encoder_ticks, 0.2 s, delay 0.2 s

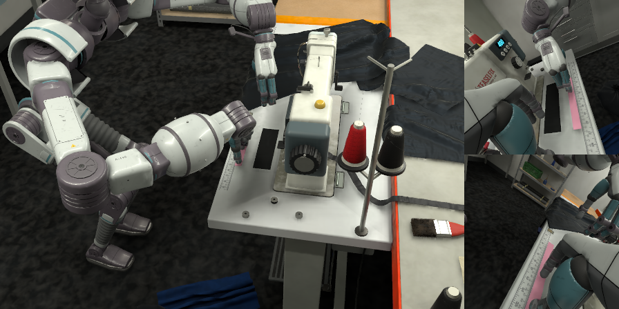R joints 115 54 -88 111 108 -58 -46, 642 -114 787, 0 1 -100, -8 100 1, 26, tips 21 25 153, 22 90 155, 8 54 93. L joints 109 52 -69 117 84 -64 0, 671 84 877, 0 0 -100, -45 89 0, 61, tips 22 -17 153, 30 -98 155, 6 -98 154. Torso joints 288. Base. Camera 1013 -1305 1881, -24 71 -66, 96 28 -5
3359,2666,1051,3309,3282,1390,1521,26,21,25,153,22,90,155,8,54,93,3288,2638,1264,3384,3006,1316,2047,61,22,-17,153,30,-98,155,6,-98,154,288,0,0,2048

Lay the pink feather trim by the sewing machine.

3353,2665,1050,3307,3278,1394,1517,26,21,26,153,22,90,155,8,54,94,3288,2638,1264,3384,3006,1316,2046,61,22,-17,153,30,-98,155,6,-98,154,288,0,0,2048
